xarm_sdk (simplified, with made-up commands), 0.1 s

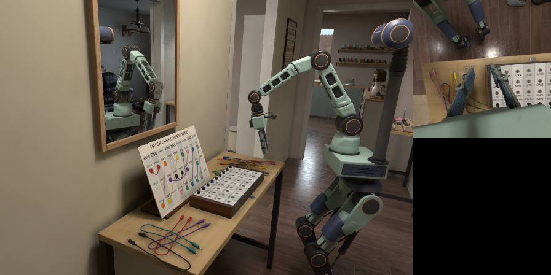R 436 13 979, -27 6 -96, 21 98 0, 44. Base. Camera 622 1502 1450, 8 -96 -28, -99 -9 3
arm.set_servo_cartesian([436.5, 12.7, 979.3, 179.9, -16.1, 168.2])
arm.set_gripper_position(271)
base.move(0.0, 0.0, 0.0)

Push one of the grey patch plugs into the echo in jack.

arm.set_servo_cartesian([445.1, -28.9, 945.3, 180.2, -21.8, 164.1])
arm.set_gripper_position(145)
base.move(-0.1, 0.2, 0.0)
